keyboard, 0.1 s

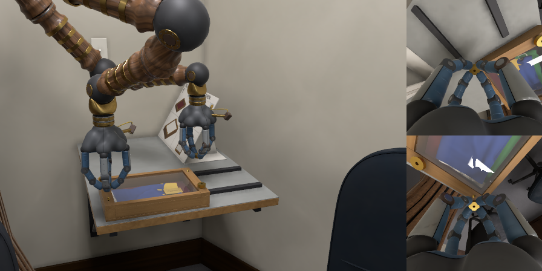R -277 480 1105, 0 100 0, 15 0 -99, 20, tips 0 -20 178, 19 0 178, 0 20 178, -20 0 178. L -15 478 1384, 1 100 0, 50 0 -87, 20, tips 0 20 178, 19 0 178, -1 -19 178, -20 1 178. Base. Camera 587, 0 29 96, 100 -1 0

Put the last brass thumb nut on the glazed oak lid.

R> x15 L> a11 s10 x14
